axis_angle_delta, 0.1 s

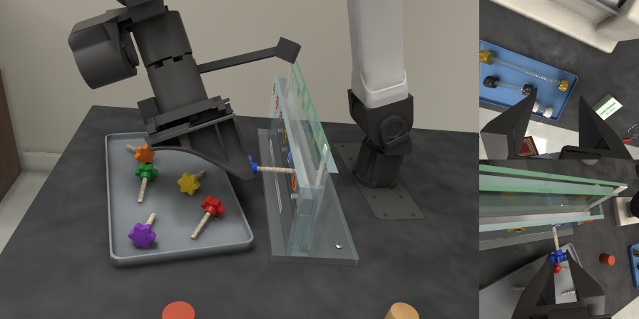R 277 -209 74, -34 44 -83, 8 89 44, 26. L 398 294 108, -6 1 -100, -7 100 1, 75. Camera 360 215 357, -15 -83 -53, -99 12 9

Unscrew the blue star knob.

right position: 0.0 0.0 0.0; rotation: 0.99 -0.12 -0.03 22.2; gripper: 1.6
left position: 0.0 0.0 0.0
